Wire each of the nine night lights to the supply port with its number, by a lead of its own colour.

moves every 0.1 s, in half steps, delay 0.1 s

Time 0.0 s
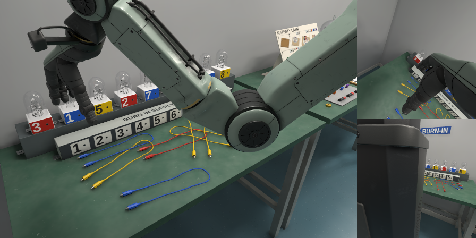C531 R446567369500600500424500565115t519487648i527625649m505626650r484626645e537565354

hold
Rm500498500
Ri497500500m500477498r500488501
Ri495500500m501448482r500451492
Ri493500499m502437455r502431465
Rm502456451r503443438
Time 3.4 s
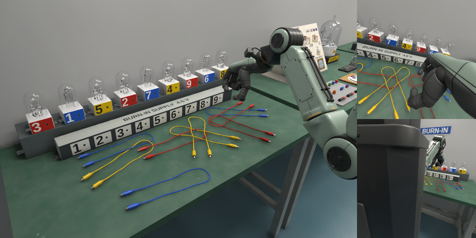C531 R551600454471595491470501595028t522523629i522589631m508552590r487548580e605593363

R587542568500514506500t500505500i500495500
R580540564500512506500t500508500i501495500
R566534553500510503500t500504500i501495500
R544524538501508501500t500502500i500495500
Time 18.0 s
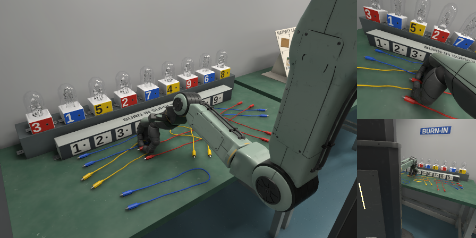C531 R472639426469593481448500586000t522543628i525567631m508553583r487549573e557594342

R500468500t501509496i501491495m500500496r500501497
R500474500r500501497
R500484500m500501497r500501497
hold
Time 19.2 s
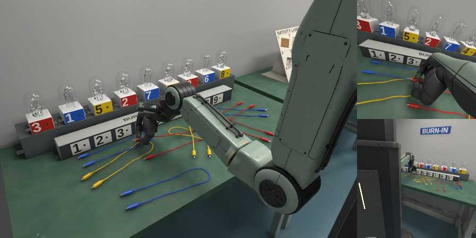C531 R469628425466594490472500596000t522543628i525567631m508554576r486551568e558594341

R478480486501546498500t502516492i503485491
R478482486499546497500t503518490i504483489
R476484485499550497500i504482489
R474488485499554497500t503519489i504482488
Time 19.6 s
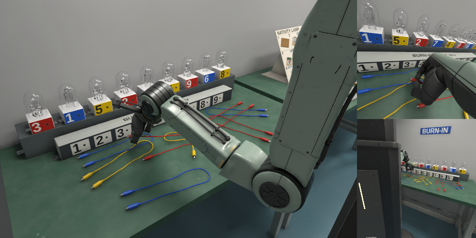C531 R465624422466594501503500600000t522544628i525567631m508554576r486551568e556594342

R470498483499556497500i504481488
R470506483498558496500
R470512483498560496500
R469516485497558498500
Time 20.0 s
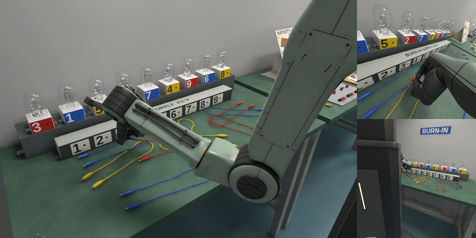C531 R458625419472594517551499586000t522543628i525566631m508554576r486551568e539592348

R468522491497556498500
R465528499495554497500
R461530516497540498500
R459528533498522499500
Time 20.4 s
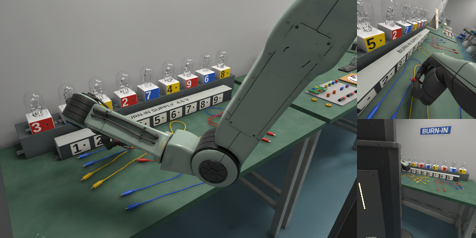C531 R452630419480595524578500563000t522543628i525566631m508554576r486551568e524587352

R466524538498510499500
R477516533
R489508517
R495502504
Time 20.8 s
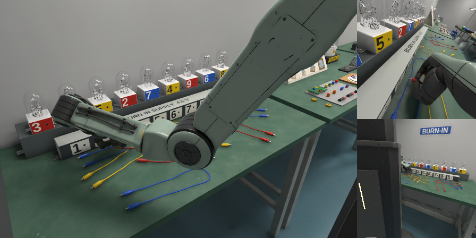C531 R445634426483595525582499557000t522543628i525566631m508554576r486551568e512581358

Rt502518490i504482488
Rt501514493i503486491m500500499r500501499
Rt500510495i502490494m500501498r500501498
Rt501509496m500501499r500501499
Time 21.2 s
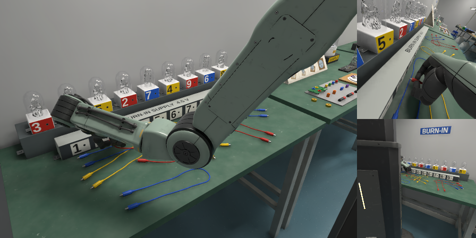C531 R445635426483595525582500557000t522543629i525567631m508554575r486552566e512581359

hold
Ri502491494m500499501r500500501
R499500502
R495500508502502501500
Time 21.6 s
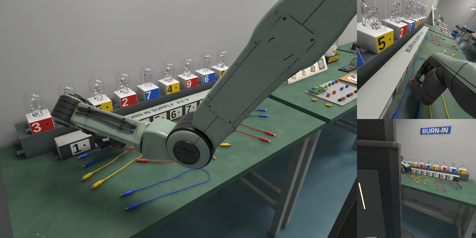C531 R445635426483595525582500557000t522543629i525567631m508554575r486552567e512581359

R491500513505504503500
R489500514504506505500
R490500512
R492500509502504501500
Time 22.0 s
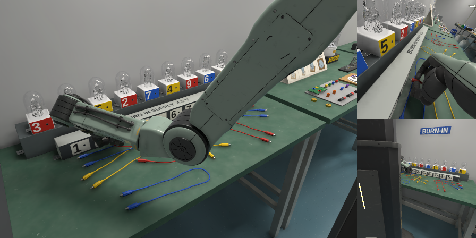C531 R443634429481594528584501555000t522543629i525567631m508554575r486552567e510580360

R493500507500504500500
R493498507500504500500
R493498507500506500500t501510495i502489494
Rt503512494i503487492
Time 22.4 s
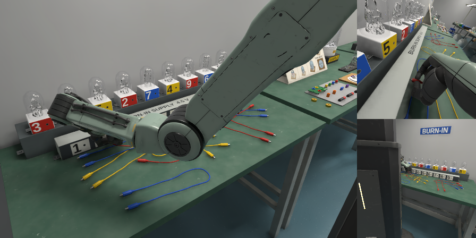C531 R442634430483594529586500551000t520543628i525567631m508554575r486552567e507577362

Rt503514493i503485491
Rt504516491i502483489
Rt505518490i500482488
Rt506519489i502481487
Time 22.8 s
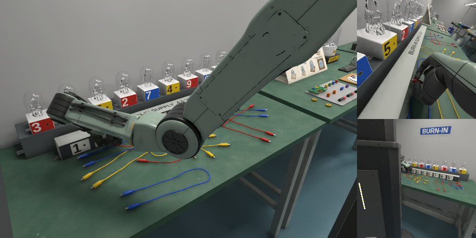C531 R441634431482594529586500551000t519544628i525567631m508554575r486552567e506577362

Ri504481487
R498500503t506519490
R498500503t506522487i504478484
Ri504477484
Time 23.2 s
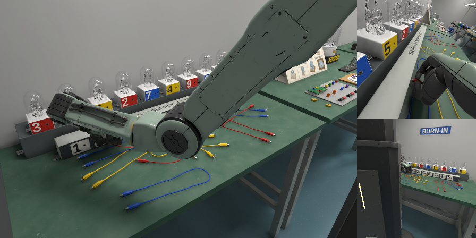C531 R441635431483594529586500551000t520544628i525567631m508554575r486552567e506577362

R497500505
R494500510
R490500512498502499500
R489500514
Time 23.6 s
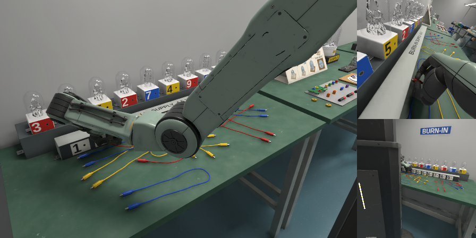C531 R441635431483594529586500551000t519544628i525567631m508554575r486552567e506577362

R489500517
R486500517500502500500
R486498517
R489498514
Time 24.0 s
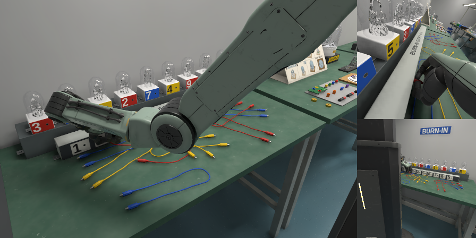C531 R440634432484595528587500549000t518544628i525567631m508554575r486552567e503574364

R491498511
R491498511
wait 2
R490498512
R489500514
hold
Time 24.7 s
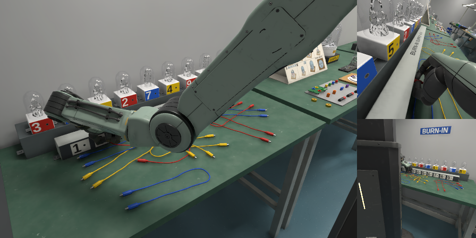C531 R440634432484595528587500549000t518544628i525567631m508554575r486552567e503574364

hold
R495500508
R498500503t505517491i503482489
R499500502t502506497i501493497
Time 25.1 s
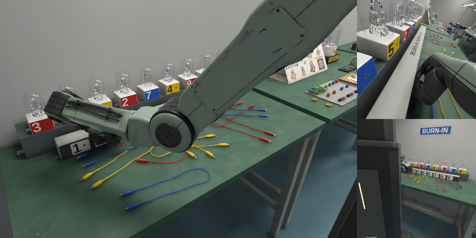C531 R440634432484594529587500549000t518544628i525567631m508554575r486552567e503574364

Rt499500500i499500500
Rt500499500i500501500
Rt500499500i500501500
Rt500499500i500501500
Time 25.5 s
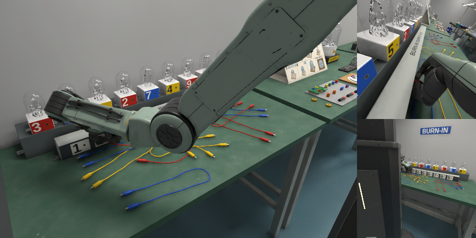C531 R440634432484594529587500549000t518543628i525568631m508554575r486552567e503575364

Rt500497500i499503500
Rt502492501i499509499m500499504r500498504
Rt503490502i498511499m500498508r500499506
Rt503494500i499507499m500499510r500499506
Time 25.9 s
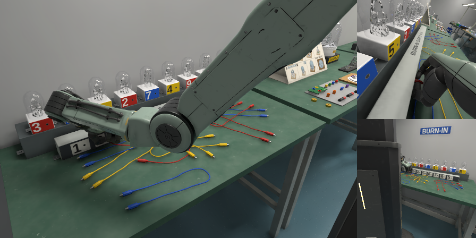C531 R440634433484595528587500549005t518539628i524572631m508553576r486552568e503574364

Rt502499500i500502500m500500507r501499506
Ri500499500m500501506r501499505
R501498498t501501500r500498505
R506490494
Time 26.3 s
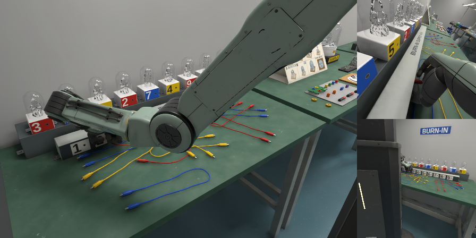C531 R440634432484595528587500550013t521534629i523579630m508552588r487550577e503575364

R511480486r500499502
R517476478m500500501
R521478471
R520484472
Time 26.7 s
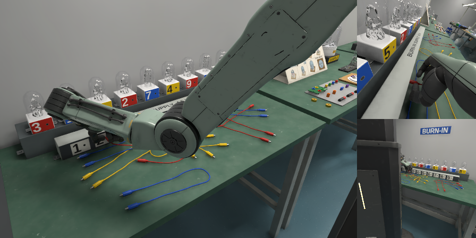C531 R443630429484595528587500550012t522534629i523578630m508553589r487548580e508578361

R517488478
R508494488
R502500497
hold
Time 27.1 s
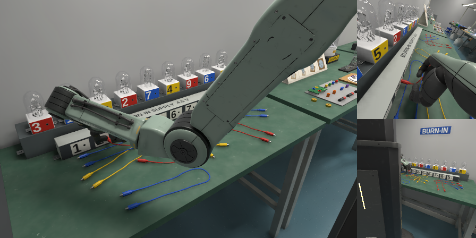C531 R446628425484594528587500550012t522534629i523578630m508553590r487548580e510580359

hold
R499496497500488500500
R500490496500474500500
R500486493500460500500
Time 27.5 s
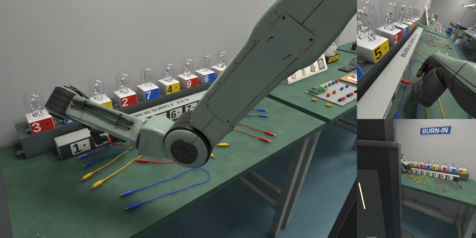C531 R445628425483595528585500553012t522534629i523578630m508553590r487548580e511581358

R498484492502446501500
R499486490502438501500
R499490490502434501500
R497494491501432503500
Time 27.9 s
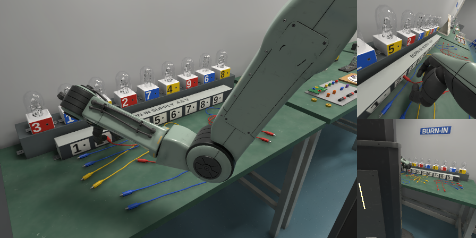C531 R445624422473595517553500585012t522534629i523578630m508553590r487548580e528589352

R497498491501432503500
R497502491501432503500
R497506491501434503500
R495510492501438503500
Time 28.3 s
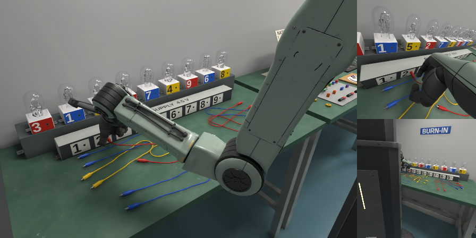C531 R444624419467594501504500600012t522534629i523578630m508553590r487548580e541592349

R495514492500440504500
R495518492498442503500
R495520492499446502500
R494520494499452502500
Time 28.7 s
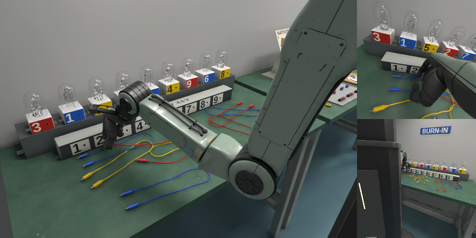C531 R443626417468594488464500593012t522534629i523578630m508553590r487548580e545593349

R495516497499464502500
R498512499499478502500
R498504499499490502500
hold
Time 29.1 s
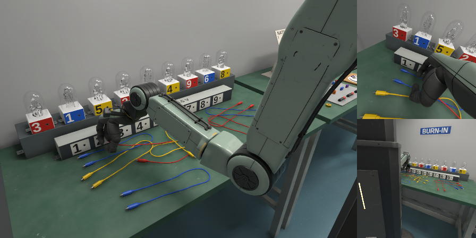C531 R442630415472594479439500579012t522534629i523578630m508553590r487548580e545592352

hold
hold
R488508490
R476518478
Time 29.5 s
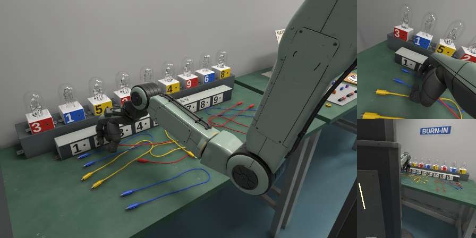C531 R441630415472593478438500579012t522534629i523578630m508553590r487548580e545592352

R465524470500502500500
R459528464
R466530471
R479532481
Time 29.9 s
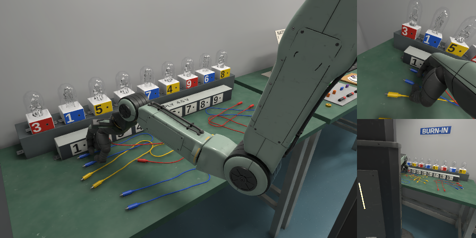C531 R434636408472593478439500579012t522534629i523578630m508553590r487548580e543592351

R489530491
R498526496
hold
R503508499
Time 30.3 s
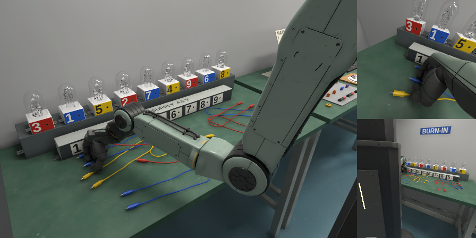C531 R431641406472593478439500579012t522535628i523578630m508553590r487548580e542592351

Rt500501500i500498500
Rt500504500i501495500
Rt500504501
Ri500496501
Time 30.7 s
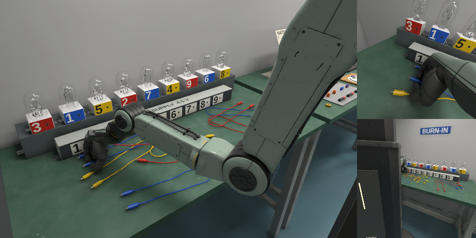C531 R432641406472593478439500579009t523536628i524575630m508553590r487548580e542592351

Ri500496501
Rt499502500i500495500
Rt499503500i501495500
Ri501495500
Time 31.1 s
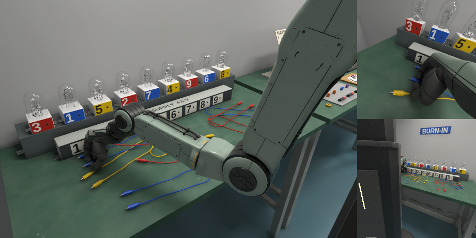C531 R431641406471593478439500579004t523539628i524570631m508553590r487548580e542592351

Rt499503500i500495500
Rt499499501i500499500
Rt500507497i501493496m500500498r500500498
Rt501515493i503486491m500499496r500500496
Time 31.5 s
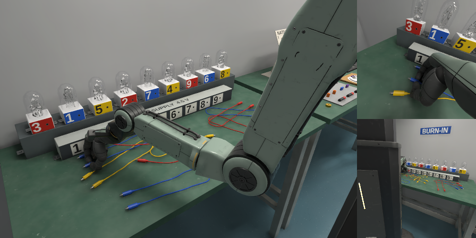C531 R431641406471593478439500579000t523540628i525566630m508553589r487548579e542592351

Rt502520490i504482488
Rm500500496r500500496
Ri504482489m500500496r500500497
Rm500500496r500500497
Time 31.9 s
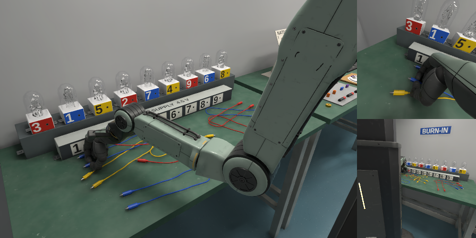C531 R431641406471593478439500579000t523542627i525565630m508552584r487548575e542592351

Rt502519491m500500496r500501497
hold
Rt502520490m500500496r500501497
R502502501
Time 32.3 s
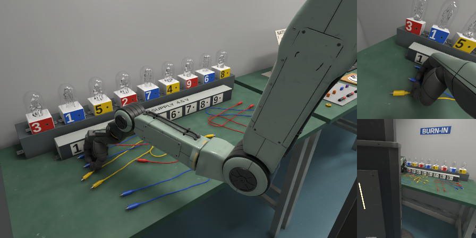C531 R431641406471593478439500579000t523542628i525565630m508552580r487549571e542592351

R502488501m500501497r500501497
R500470500498502499500
R501450503500508500500t501516492i503484491m500501498r500501498
R500440504500516500500t501512494i503488493m500501498r500501498
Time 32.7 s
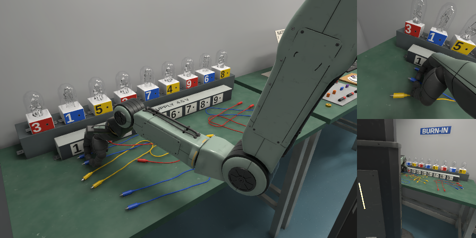C531 R432637407471593478440500580000t523542628i525565631m508553576r487550568e542592351

R500442507501532498500t501511495i502489494r500502499
R500448512501548498500t502515493i503486492m500501500r500501500
R499452513499556497500t502517491i503484490m500500501
R497452515499558497500t502519490i504483489
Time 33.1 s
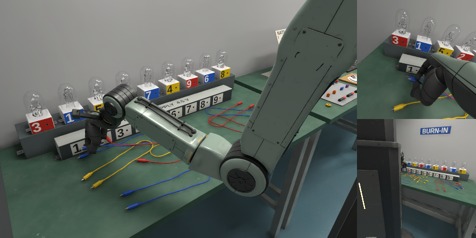C531 R432625409467594488465500594000t523542628i525565631m508554575r486552567e540592350

R497454515502560497500t502520489i504481487
R497462515500560496500
R496470514500558496500
R496476514500558496500
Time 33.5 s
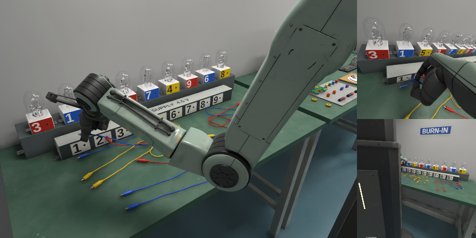C531 R431615413466594503510500600000t523542628i525565631m508554575r486552567e530589351

R497482515499560497500
R496488517498560496500
R495494516498558496500
R495500516498558496500
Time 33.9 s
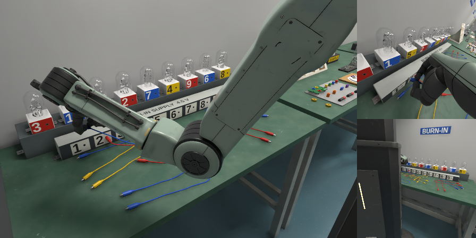C531 R431612417472595516552501585000t523542628i525565631m508554575r486552567e515583354

R487504525498552496500
R479506536499544497500
R476508541498530499500
R471512545498514499500
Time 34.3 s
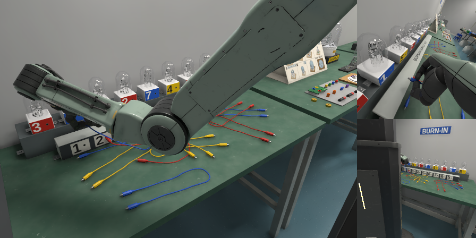C531 R428613424482595524580500560000t523542628i525565631m508554575r486552567e499573360

R471512541
R474508533500500500500
R483504522
R495502508
